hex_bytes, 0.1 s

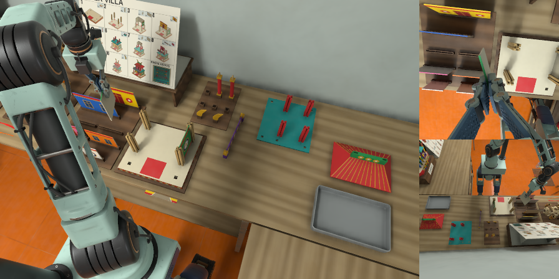R -363 686 617, 0 100 0, 100 0 5, 2. Base. Camera 1745, -2 85 53, 100 3 0

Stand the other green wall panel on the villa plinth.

7C09197CF7FD7F997EFFF800800800
